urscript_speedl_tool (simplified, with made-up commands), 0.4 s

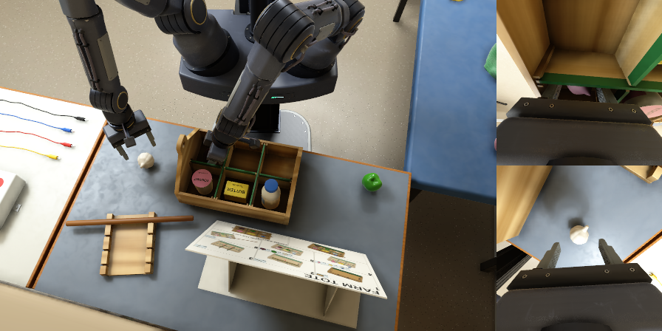R -348 1000 540, 5 99 -9, -86 0 -51, 75. L -141 1065 549, -33 94 7, -22 0 -98, 63. Base. Camera 1892, -3 90 43, 100 3 0

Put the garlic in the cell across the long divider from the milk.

right: speedl(in_tool([-0.001, 0.000, 0.064, 0.00, 0.00, 0.00]), a=5)
right: rq_move(82)
left: speedl(in_tool([-0.029, 0.000, -0.088, 0.00, 0.00, 0.00]), a=5)
left: rq_move(109)
set_base([0.000, 0.000, 0.000])
